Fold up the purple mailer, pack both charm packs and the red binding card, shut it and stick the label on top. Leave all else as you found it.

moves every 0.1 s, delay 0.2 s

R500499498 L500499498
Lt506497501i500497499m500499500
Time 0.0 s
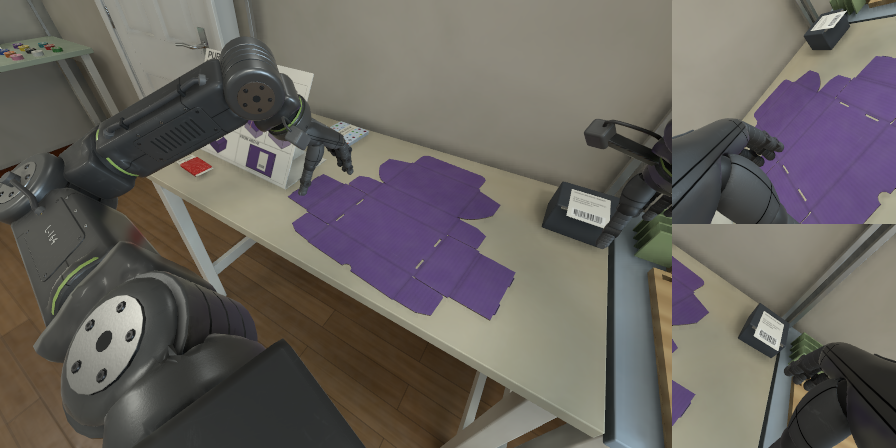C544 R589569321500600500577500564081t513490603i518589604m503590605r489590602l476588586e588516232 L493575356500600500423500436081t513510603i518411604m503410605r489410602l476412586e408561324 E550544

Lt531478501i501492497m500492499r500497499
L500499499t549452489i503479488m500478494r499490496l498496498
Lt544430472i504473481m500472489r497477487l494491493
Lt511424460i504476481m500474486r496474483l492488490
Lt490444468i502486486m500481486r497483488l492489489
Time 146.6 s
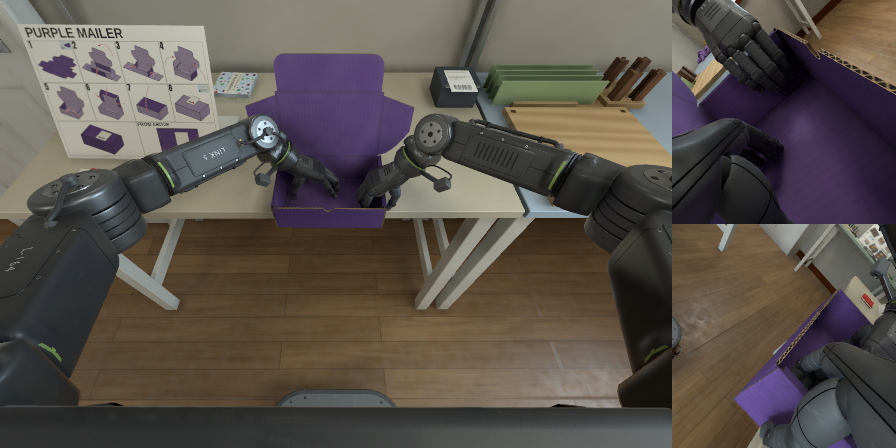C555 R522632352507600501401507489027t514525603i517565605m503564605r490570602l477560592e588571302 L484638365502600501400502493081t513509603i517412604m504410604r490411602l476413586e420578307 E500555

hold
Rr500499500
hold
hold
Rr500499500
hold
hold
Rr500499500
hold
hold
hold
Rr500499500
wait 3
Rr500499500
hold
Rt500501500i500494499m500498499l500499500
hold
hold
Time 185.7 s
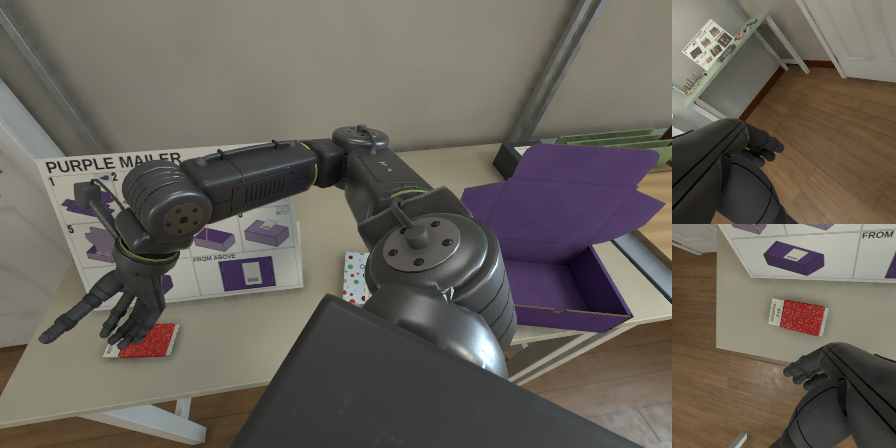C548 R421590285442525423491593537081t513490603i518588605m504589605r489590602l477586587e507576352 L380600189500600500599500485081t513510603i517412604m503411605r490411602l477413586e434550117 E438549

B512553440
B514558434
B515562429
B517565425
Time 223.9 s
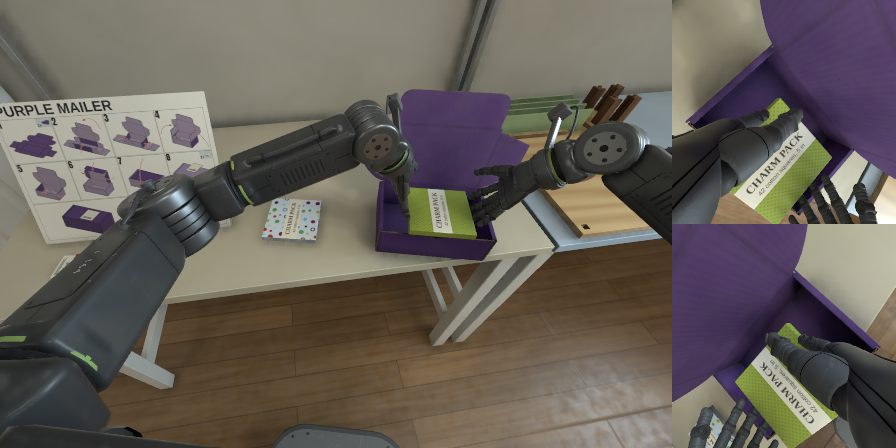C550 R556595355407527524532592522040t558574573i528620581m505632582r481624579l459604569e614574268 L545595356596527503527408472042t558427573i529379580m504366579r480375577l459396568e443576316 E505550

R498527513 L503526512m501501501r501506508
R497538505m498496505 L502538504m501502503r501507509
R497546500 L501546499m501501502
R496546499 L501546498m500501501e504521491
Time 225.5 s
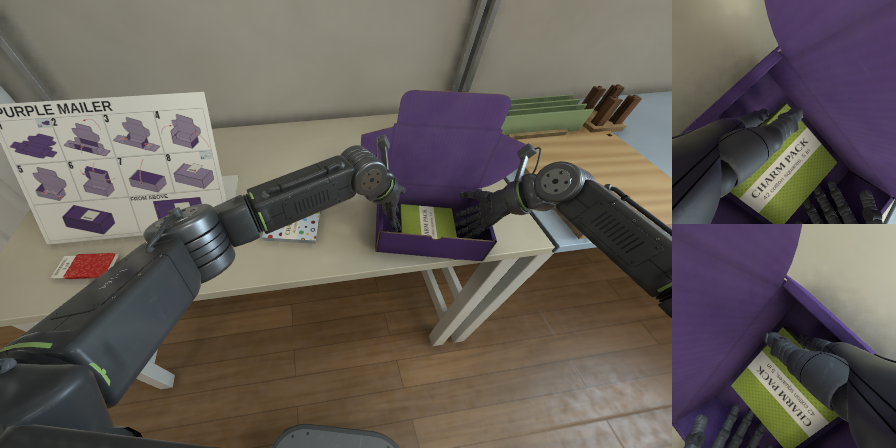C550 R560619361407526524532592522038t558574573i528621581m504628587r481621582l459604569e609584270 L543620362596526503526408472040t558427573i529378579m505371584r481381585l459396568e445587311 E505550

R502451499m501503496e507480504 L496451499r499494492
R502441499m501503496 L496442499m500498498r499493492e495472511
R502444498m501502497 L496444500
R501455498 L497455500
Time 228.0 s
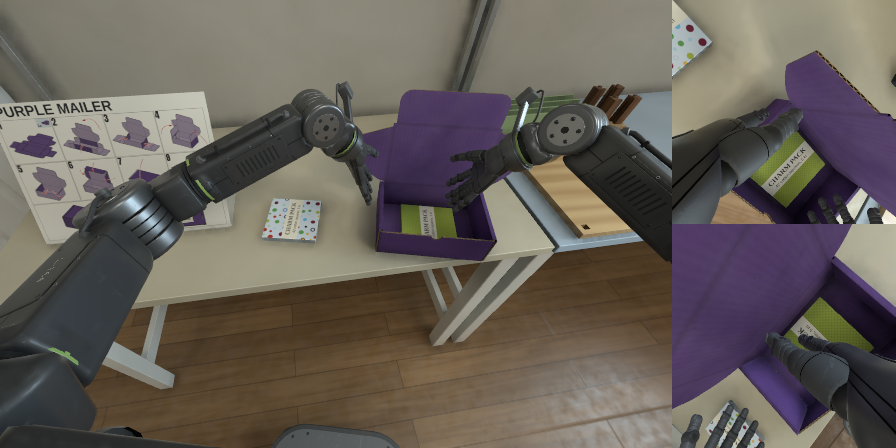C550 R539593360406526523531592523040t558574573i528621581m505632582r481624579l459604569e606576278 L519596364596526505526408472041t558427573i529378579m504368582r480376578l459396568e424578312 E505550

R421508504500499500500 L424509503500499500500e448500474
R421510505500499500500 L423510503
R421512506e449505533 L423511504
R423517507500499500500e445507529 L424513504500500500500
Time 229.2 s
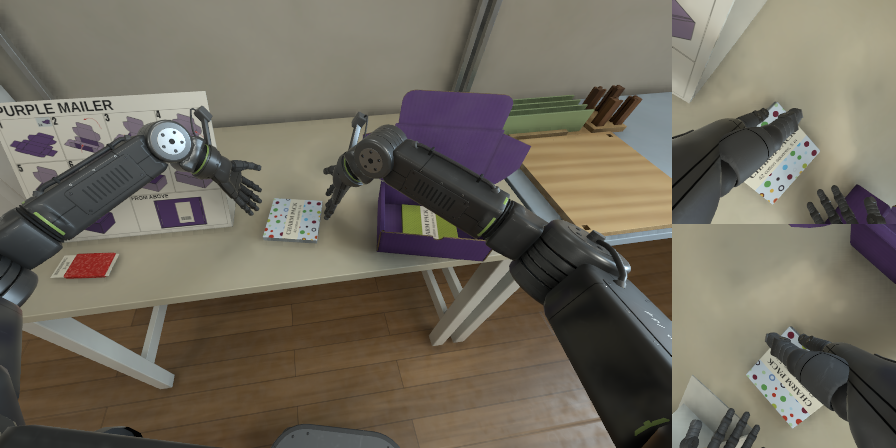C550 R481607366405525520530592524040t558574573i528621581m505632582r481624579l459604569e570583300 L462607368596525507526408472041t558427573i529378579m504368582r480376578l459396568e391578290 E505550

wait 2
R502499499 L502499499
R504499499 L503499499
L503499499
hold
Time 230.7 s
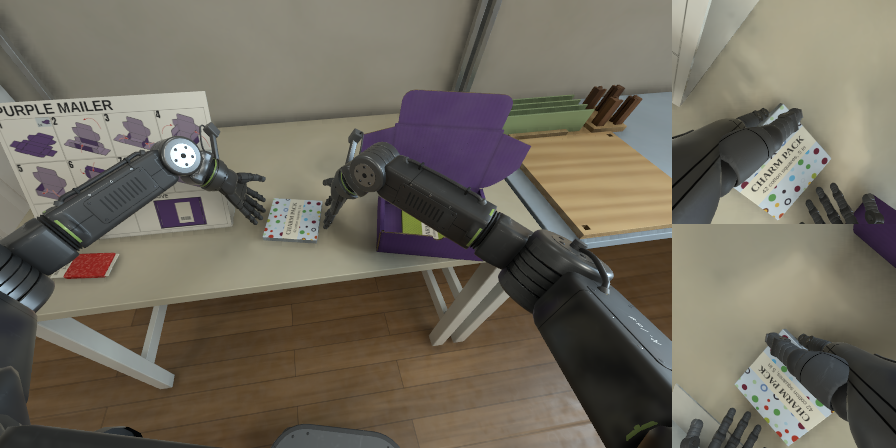C550 R480619367406527521531592523040t558574573i528621581m505632582r481624579l459604569e567588298 L462618369597525506526407473041t558427573i529378579m504368582r480376578l459396568e393583290 E505550

R492501499 L509500498
R491500500 L509500499
R493500500500500501500 L508500499
R496500500m498500501 L506500499
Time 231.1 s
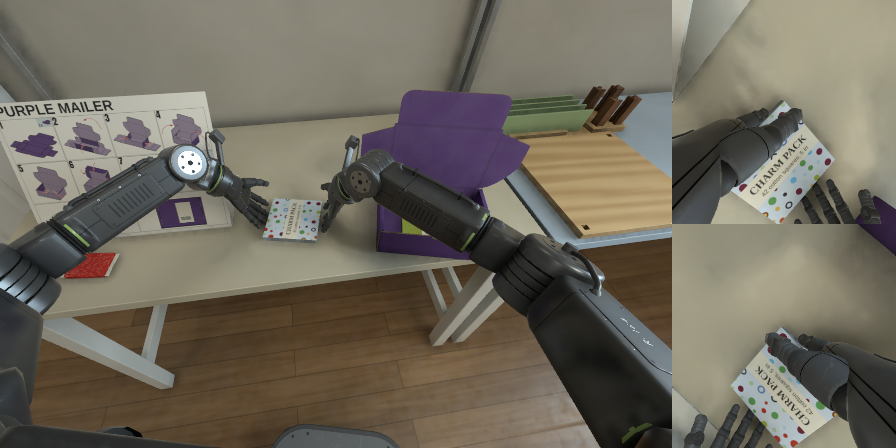C550 R478620368406527521531592523040t558574573i528621581m506632581r481624579l459604569e564588299 L464620369596526506526408472041t558427573i529378579m505368582r480376578l459396568e394584291 E505550

R498499499 L505499499
R499494499 L503493499
R499483499 L503483499r500502502
R499461499r500498502e504482508 L502461499m500502502
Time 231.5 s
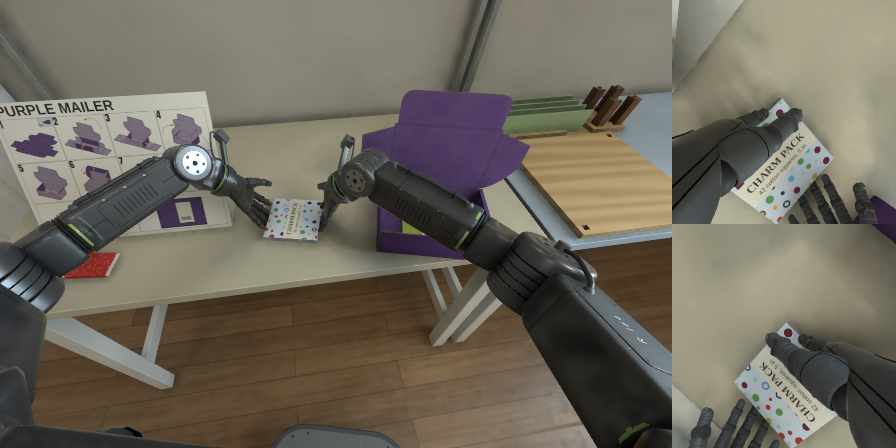C550 R477620368406527521532592523041t558574573i528621581m505633580r481625577l459604569e564588299 L466620369596527506527408472042t558427573i529378579m505367580r480374576l459396568e395583292 E505550

R499442497m499498503e505473511 L503442497m500503503r500503503
R502442490r500497503 L505442490
R506454480m499497504 L509454479r501503504
R516469459r500497504 L519470458m500503504r501503505
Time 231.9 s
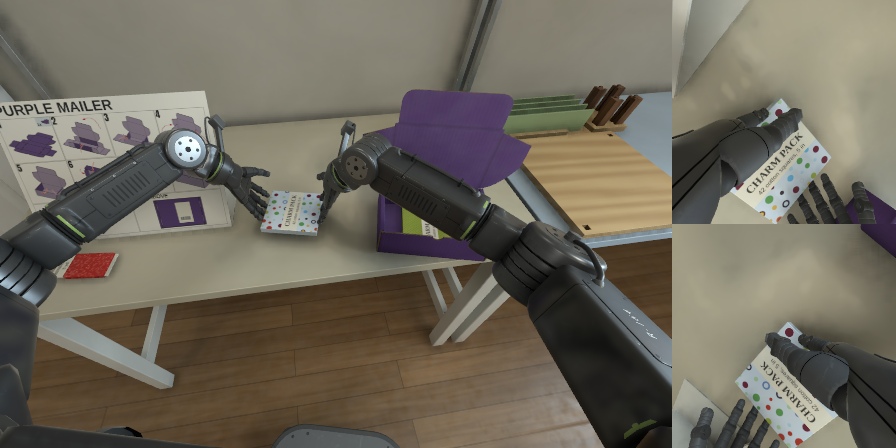C550 R477607367406527521532592523041t558574573i528621581m505633580r480625576l459604569e566581301 L466607368596527507528408473042t558427573i529378579m505367580r480375576l459396568e392578292 E505550

R525478440m499497504 L529479441
R536485433m499497504r501497505 L539485433m500503505e486494486
R542489439e555503472 L546490439e496498496
R546494459m499496505 L550494458500502498500r500504505
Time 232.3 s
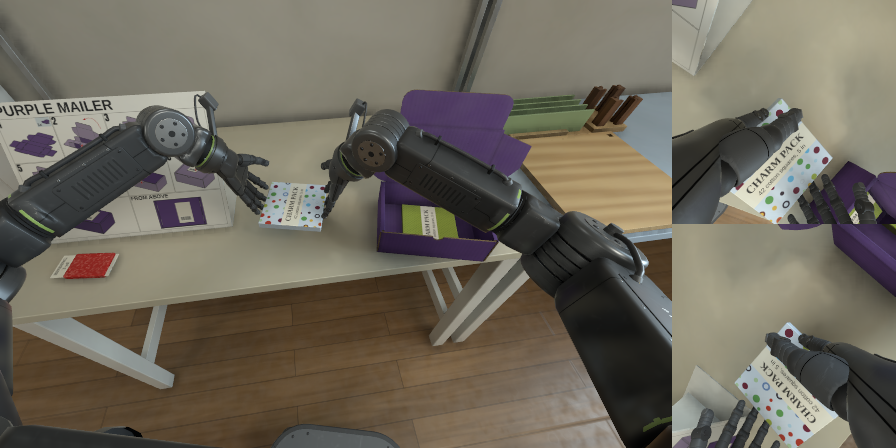C550 R483597353406527522532592523041t558574573i528621581m504633581r480625577l459604569e580581297 L472597354596527507528408472041t558427573i529378579m505367580r481375577l459396568e387575287 E505550

R549497478r501496505 L552497478m500504505
R552499491499500501500 L555499491r500504505
R555499496m500496505r501496505 L559499496r500504505
R558499498 L563499498r500504505
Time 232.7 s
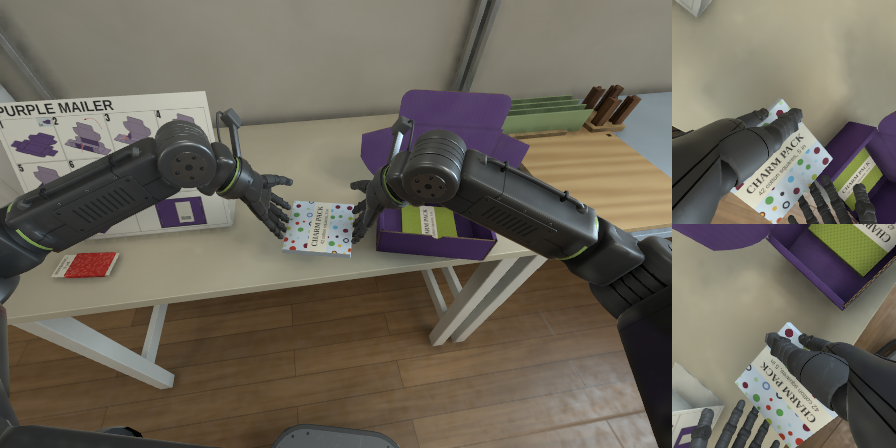C550 R499595341406527522532592523041t558574573i528621580m504632581r480625578l459604569e596580287 L488595342596527506528408472041t558427573i529378579m505368581r481375578l459396568e392576293 E505550

R561498500m500496505 L567498500500501498500
R565498505501500502500e534488463 L570498504e560507534
R569499510r501496505e530486464 L574499509500501498500e565503532
R573499516 L577499515
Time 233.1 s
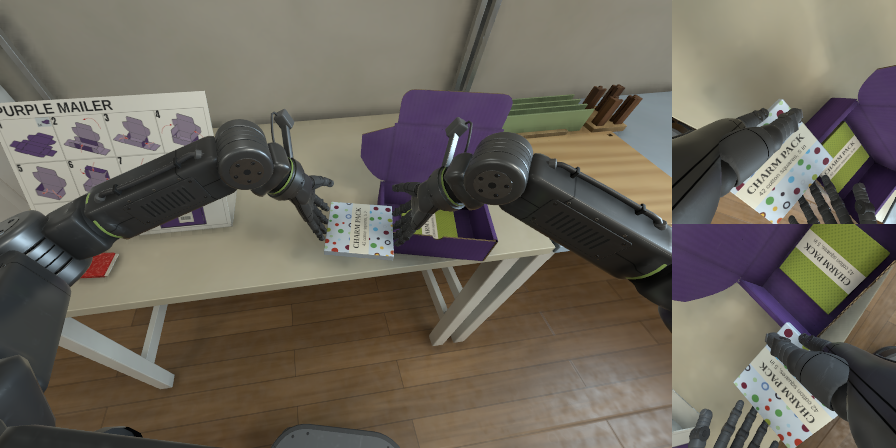C550 R519595341407528522533592522041t558574573i528621580m505632581r481625578l459604569e609577275 L508595342596527505527408472041t558427573i529378579m505368581r481375578l459396568e409580305 E505550

R574498520500501502500 L579499520500501498500m499504505
R565498521m499496506 L570498520
R551498519 L556498518
R529498512r500496506 L534498511r500505506
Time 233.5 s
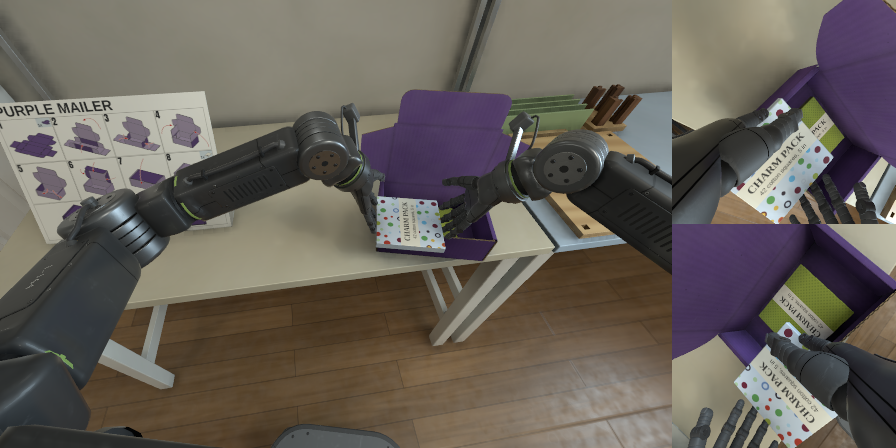C550 R545595346407527523533592522041t558574573i528621580m505632581r481625578l459604569e616573265 L533595348596527503527408472041t558427573i529378579m505368581r481375578l459396568e433579313 E505550

Lm500505506
Rm499495506
hold
R497498499
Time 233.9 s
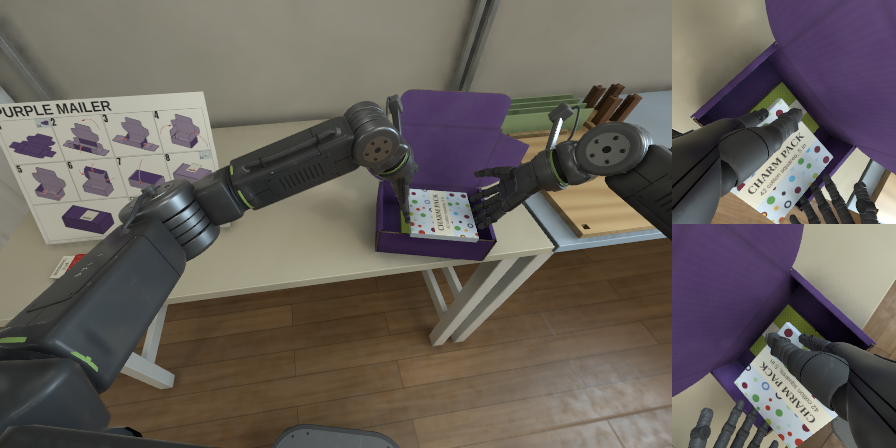C550 R556595351407527523533592522041t558574573i528621580m505633581r481625578l459604569e616572264 L544595352596527503527408472041t558427573i529378579m504368582r480376578l459396568e441578314 E505550

Rm499495506
R498499508r501495506 L503499507
R499499524 L504498523
R499506532 L505505531
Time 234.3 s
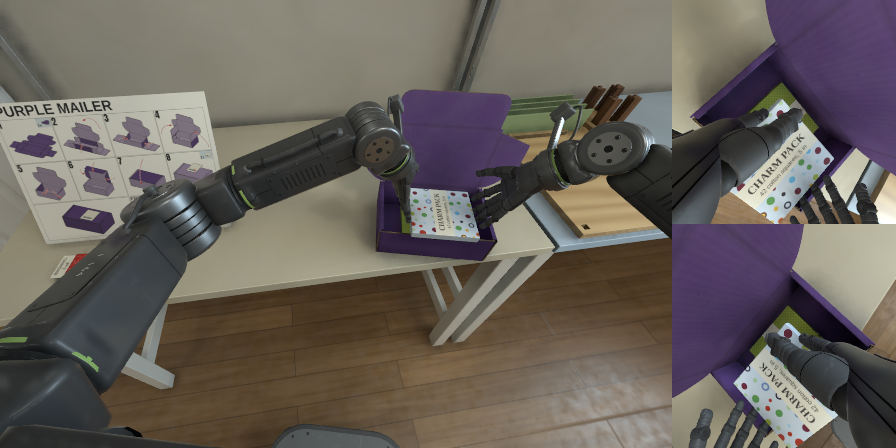C550 R556595351407528524533592522041t558574573i528621580m505632582r481624578l459604569e616572265 L544595352596527504527408472041t558427573i529378579m505368582r480376579l459396568e442578315 E505550

R498518528 L505518527r501504505e515502499
R497534516 L503534516500500498500
R496547505 L502547505
R496546500 L502547499
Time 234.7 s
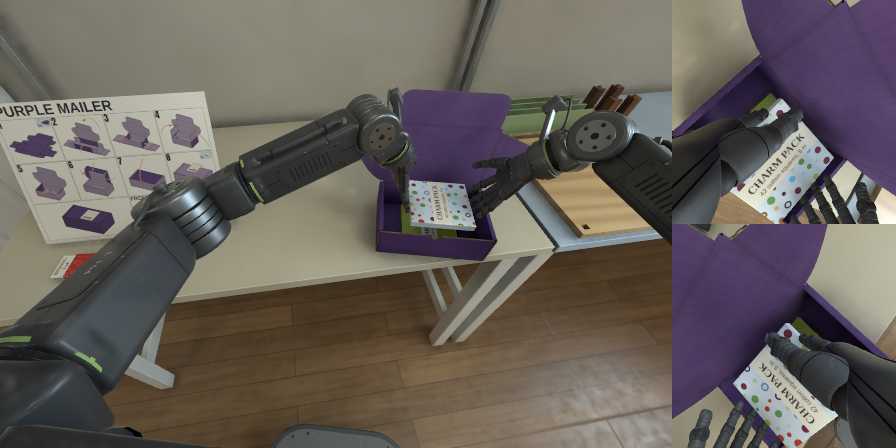C550 R557599360407528523533592522041t558574573i528622580m505632582r481624579l459604569e611575271 L546599361596527503527408472041t558427573i529378579m505368582r481376578l459396568e446578314 E505550

R496536498r500496505 L502537498
R496521499 L501522498
R496512499 L501512498
R496505499 L501505498
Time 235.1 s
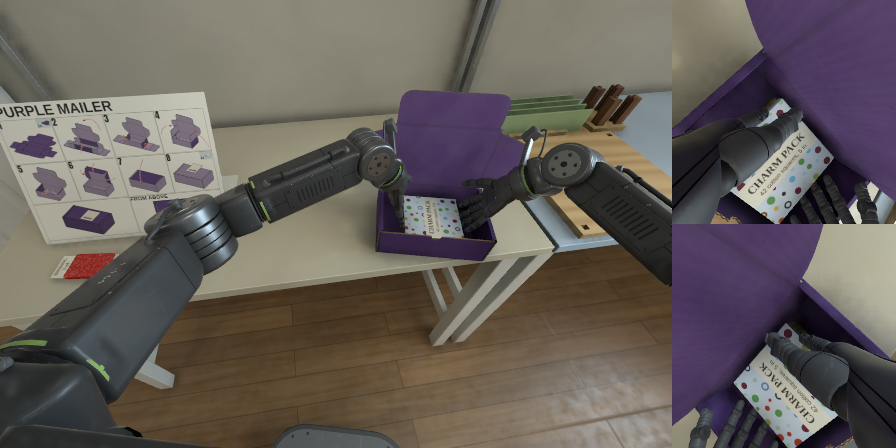C550 R557613361407528523533592522041t558574573i528622580m505632582r481624579l459604569e609581271 L546614362596527503527408472041t558427573i529378579m505368582r481376578l459396568e447585312 E505550

hold
R498500499m499496505 L499500499r500504505
R503499498 L495499499
R506499498 L491499499
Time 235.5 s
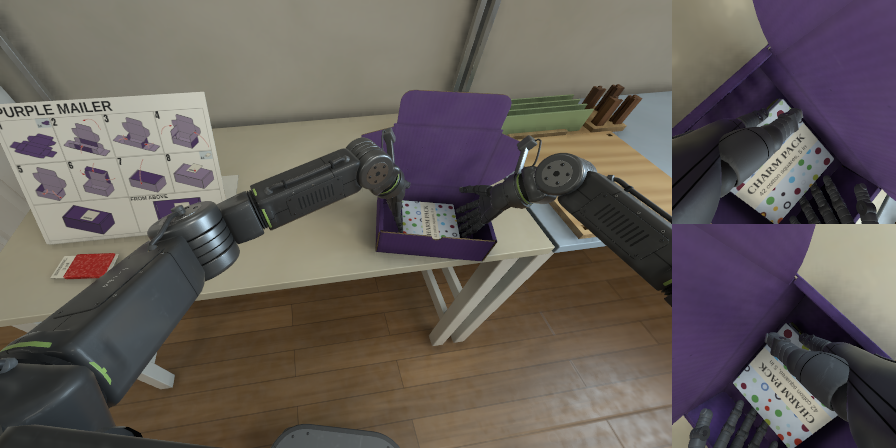C550 R557616361407527524533592522041t558574573i528622580m505632582r480624579l459604569e609582271 L546616362596527504527408472041t558427573i529378579m505368582r481376578l459396568e447586311 E505550

R508498498 L489498499
R506490498m500499502r501499502 L491490500m500501502
R504475499m501502497r500502497 L494476500m500498497r500498498e495488506
R503457499m501503496r500503496e506482503 L496458500m500496496r500497496
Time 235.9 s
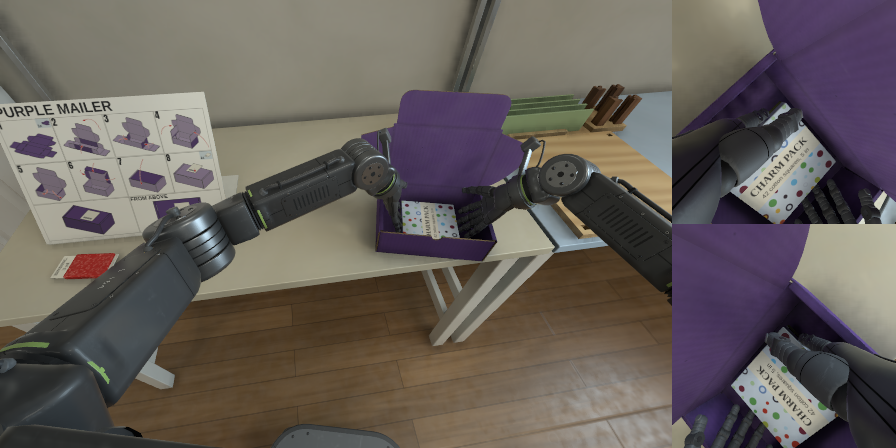C550 R560616361406526524532592522039t558574573i528622580m504628587r481620583l459604569e610581270 L543616362596526504526408472039t558427573i529378579m505372587r481379583l459396568e444586311 E505550

R504442499m501503496r500503496 L494443499r500497496
R509441498 L488441500
R516451497m500501499 L480451501
R518468497e505484499 L479469501
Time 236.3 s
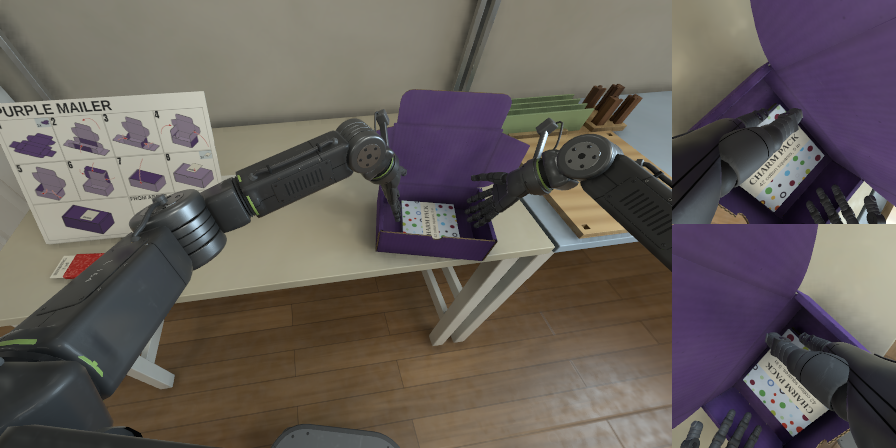C550 R561601361406526524531592522040t558574573i528622580m505631583r481623579l459604569e612574270 L541601362597526504526408472041t558427573i529378579m505369583r481378582l459396568e442578314 E505550

R512484498 L486484500
hold
hold
hold
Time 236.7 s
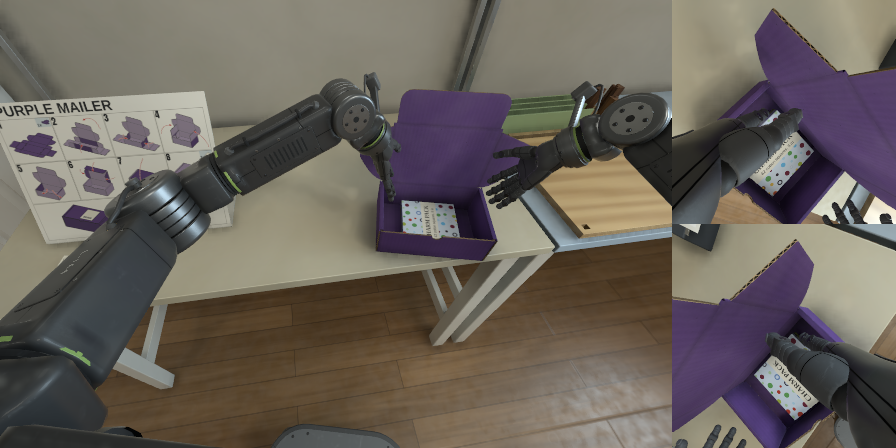C550 R567590360406526524531592522041t558574573i528622580m505632582r481624579l459604569e614570270 L536591363597526504526408472041t558427573i529378579m505368582r481378582l459396568e438575315 E505550

R499499498
hold
hold
L497500499
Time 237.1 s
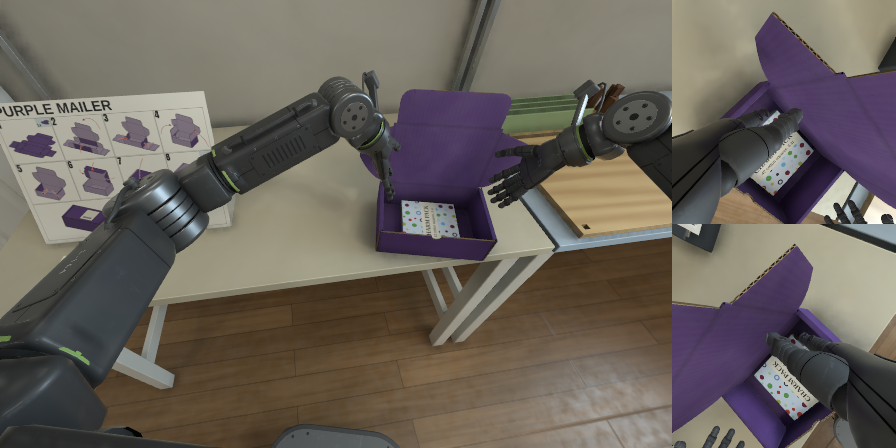C550 R567590360406526524531592522041t558574573i528622580m505632582r481624579l459604569e614570270 L536590363597526503526408472041t558427573i529378579m505368582r481378582l459396568e438575315 E505550

hold
hold
L498499499
hold
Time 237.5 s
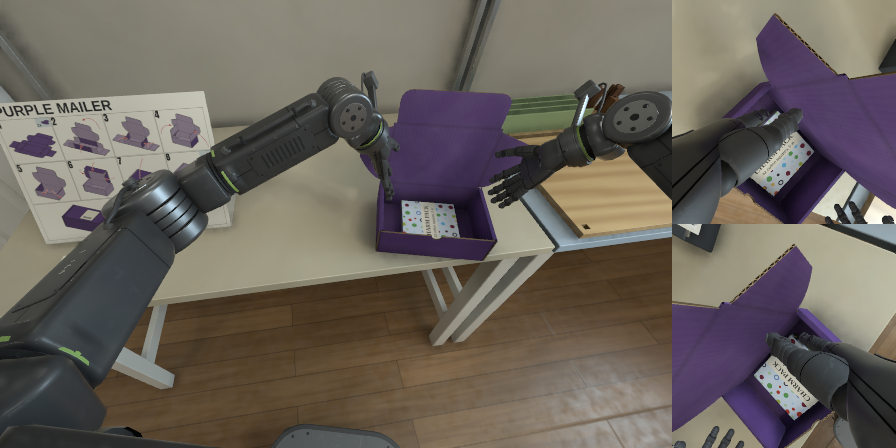C550 R567590360406526524531592522041t558574573i528622580m505632582r481624579l459604569e614570270 L535591363597526503526408472041t558427573i529378579m505368582r481378582l459396568e437575315 E505550

hold
Lt501501501
Lt508516509i497502502m500502501
Lt504549523i494504505m499507505r502500500l502500501
Lt481578525i491509508m499514507r505503502l507499501
Lt450588509i492506505m499517506r507509506l509499501
Lt452561498r506511505l511499501
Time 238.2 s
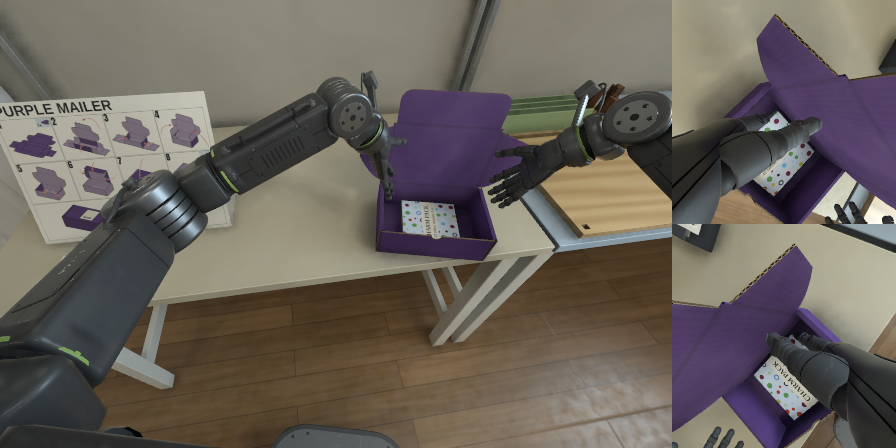C550 R567590360406526524531592522041t558574573i528622580m505632582r481624579l459604569e614570270 L535591363597526503526408472075t563467594i523383586m504376588r483379583l461396569e437575315 E505550

Lt470534489i498504502m500507501r504507502
Lt488513492i499503501l507500500
Lt495506495
hold
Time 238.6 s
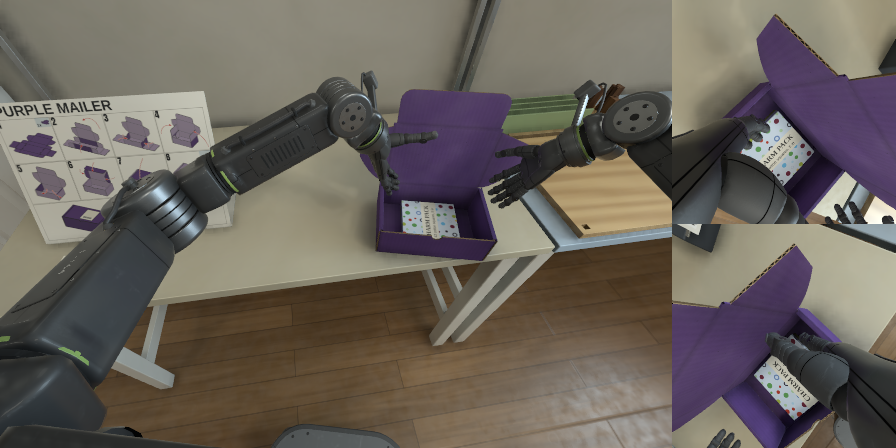C550 R567590360406526524531592522041t558574573i528622580m505632582r481624579l459604569e614570270 L535591363597526503526408472081t516529592i518390590m504389591r489389588l472395570e437575315 E505550

Rt506490505i499499501m500499501 Lt497500499
Rt507461519i495498503m499495505r501499502l501501500 Lt499500499
Rt490429526i492492507m499487507r504495505l505501500
Rt458412515i491491507m499482507r507492506l507501501
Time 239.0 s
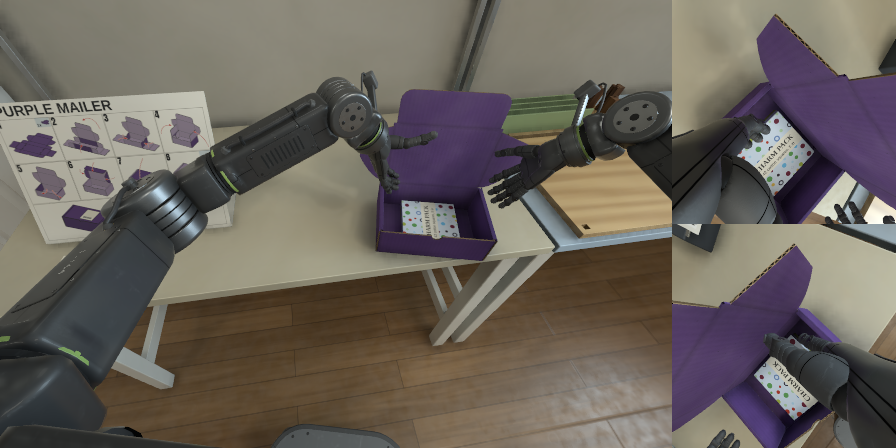C550 R567590360406526524531592522049t563564579i527620582m505630584r481624579l459604569e614570270 L535591363597526503526408472081t512531589i518390589m504389591r490389587l474395570e437575315 E505550

Rt450428499m499488503r507492505l510501501
Rt463458490i497496502r505492504l510502499
Rt483482490m500497500
Rt494494494m500497500l505501499
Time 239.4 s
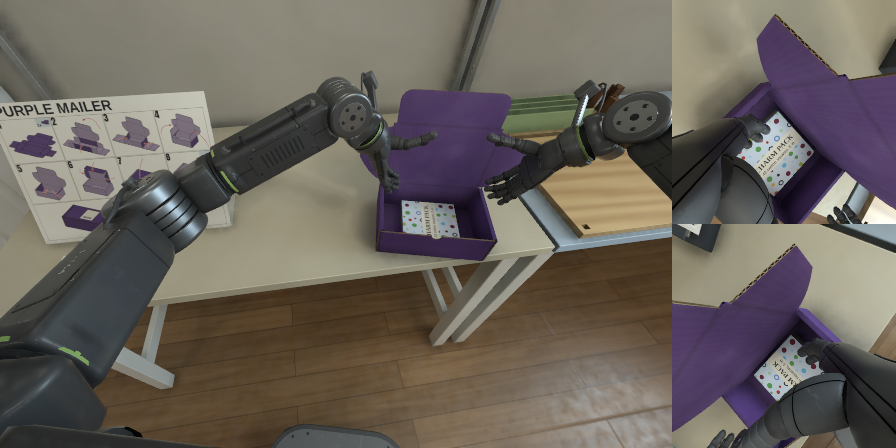C550 R567590360406526524531592522081t519475594i518611589m503614591r489614586l469605570e614570270 L535591363597526503526408472081t512531589i518390589m504389591r490389587l474395570e437575315 E505550

Rt497500499i500497502m500493503r500496503l503498503 L497499499501501501500t500498503i500503503m500503503r500503503l501502502
Rt498508506i500492507m500489508r500491507l503493508 L488497499506507505500t500492507i500508507m500509507r500508507l502506507
Rt499511509i500489509m500488509r500487509l503490511 L474496498511514510500t500489509i500512509m500513509r500511509l502509509
Ri500489508m500488508r500487509l502490510 L454497495514519514500t500490507i500512509m500513509r500512509e467483499
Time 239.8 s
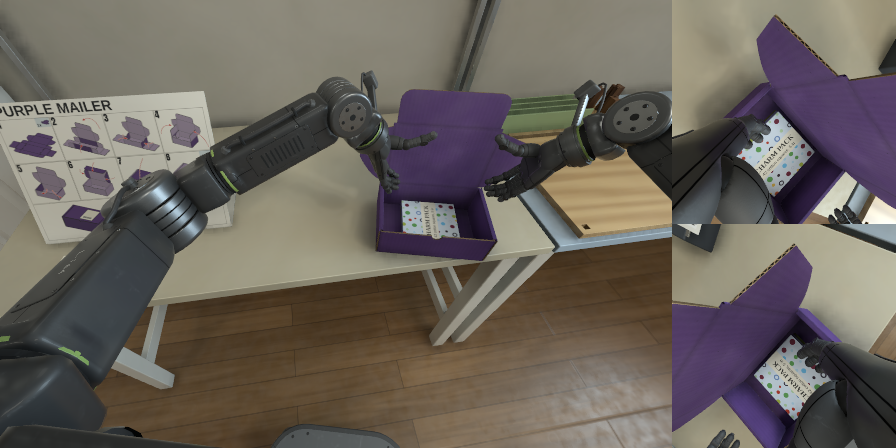C550 R567590360406526524531592522081t513471591i518607592m504607594r490608590l475603572e614570270 L534591363596527502527409470081t512529591i518393592m504392594r490392590l475397572e437575315 E505550

Rt500506504i500487508m500488507r500488508l501489509 L438501491515520515500i500512508m500513508r500513508l501508508e450480494
Rt500504502i500487507m500488505r500488506l500490507 L428504489514519514500t500496502i500512506m500512505r500513506l500509508e441481488
Rt500504503i500488506m500489504r500488503l500490506 L425507487513517513500t500496502i500514505m500513503r500513504l500511508e440482483
Rt500506503i500488503m500489502r500487501l500490505 L425508487511516512500t500495503i500506503m500505501r500505501l500509506e442484478
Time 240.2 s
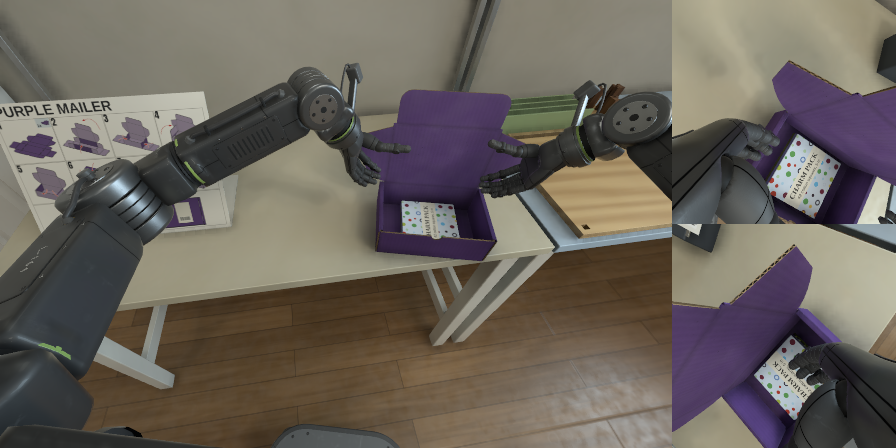C550 R567591360406526524531592522081t513481599i518591603m504590604r490591602l476588585e614570270 L513592360588546486532422446081t512518599i518410603m504410605r490409601l476409584e422569313 E505550

Rt500506503i500490501m500490501r500488500l500494503 L426510487510516512500t500493504i500501501m500504501r500504500l500504502e444488473
Rt500509503i500489500m500488500r500488500 L426510487510515511500t500493503i500502500m500502500r500503500e449492470
Rt500512503i500489500m500488500r500488500l500498501 L426511487510515511500t500494502r500503500l500502501
Rt500511502i500490500m500490500r500495500l500494503 L426511486510514511500t500495502
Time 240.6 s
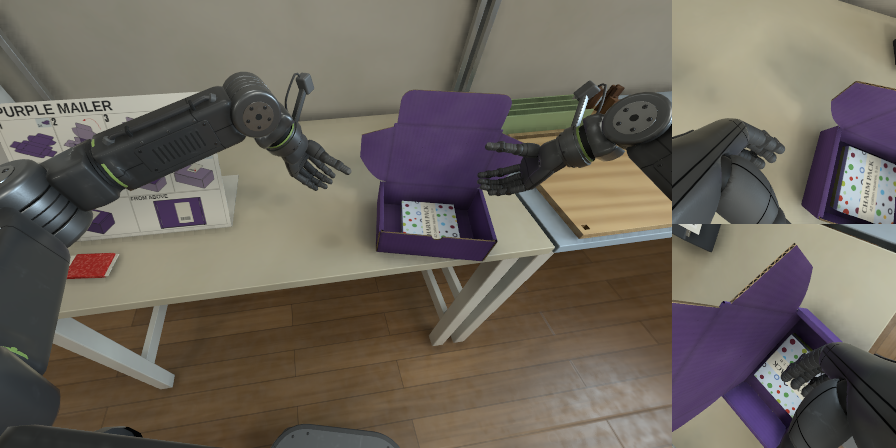C550 R567591360406526524531592522078t513488602i518578605m504579605r490577602l476581589e614570270 L491595356579558479531433432081t512512603i518414605m504416605r490415602l477416588e402565305 E505550

Rt500509501i500495500m500495500r500495500l500490503 L426511486509514510500t500495501
Rt500510500i500497500m500497500r500498500 L427512486509514510500
Rt500512500 L427513487509514510500
Rt500508501i500495500m500496500 L427513487509514510500
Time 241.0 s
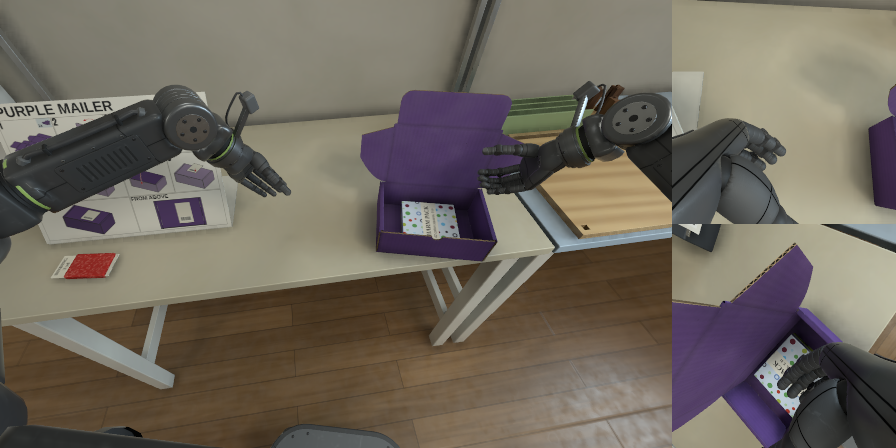C550 R567591360406526524531592522056t513501605i518570605m504570605r490569602l476572592e614570270 L465600352568569475526445420076t512505604i518417605m504417605r490417602l476418589e387564291 E505550

Rt500501500i500499500m500499500 L428513487509513510500
Rt500502500 L428513486509513510500
Rt500511498i500496499m500498499 L428514486509513510500
Rt500501500i500501500m500501500 L428514486509514510500
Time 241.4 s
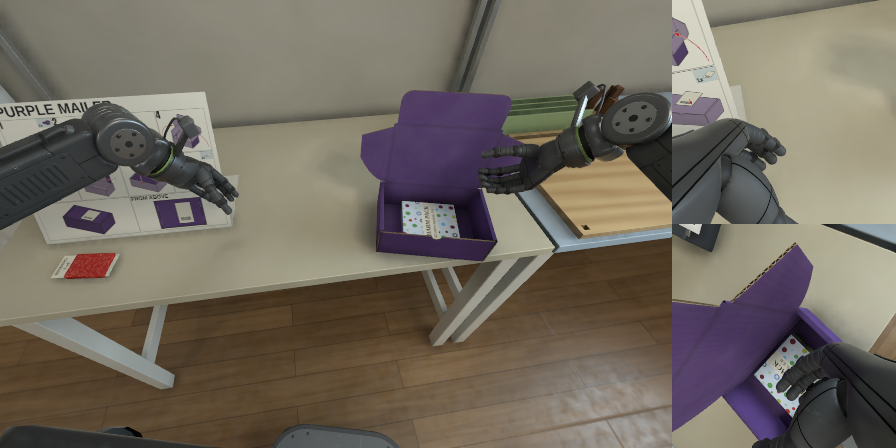C550 R567591360406526524531592522047t513507605i518567606m504567605r490569602l476571592e614570270 L440605348555579473518457411075t512505604i518417605m504417605r490417602l476418589e376561276 E505550

Rt500501500 L428515487509514510500
Rt500496500 L429515487510514509500
Rt500499500 L429516487510514509500
L429516486510513510500
